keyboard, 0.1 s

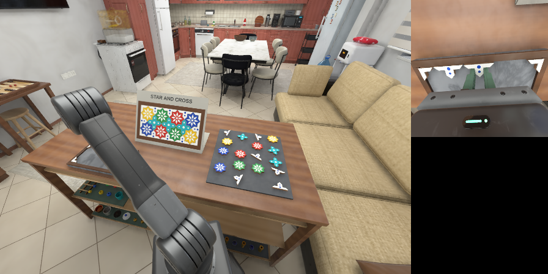R -524 603 611, 0 100 0, 98 0 -21, 18. Base. Camera 633, 0 64 77, 100 0 0

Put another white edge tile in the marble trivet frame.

> z10
